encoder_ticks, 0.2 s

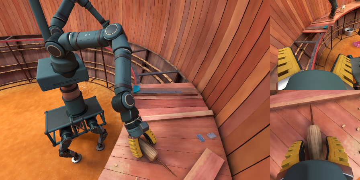R joints 35 63 -72 87 118 35 105, 230 -832 23, 14 -62 -77, -98 -21 0, 54. L joints 10 31 -2 109 59 66 17, 528 101 238, 6 -94 -32, -91 9 -41, 87. Torso joints 152. Camera 58 -1041 479, 42 70 -57, 86 -51 0
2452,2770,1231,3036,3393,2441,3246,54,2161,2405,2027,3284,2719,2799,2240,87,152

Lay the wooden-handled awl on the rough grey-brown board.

2452,2771,1232,3035,3391,2440,3247,14,2161,2405,2027,3284,2719,2799,2240,87,152
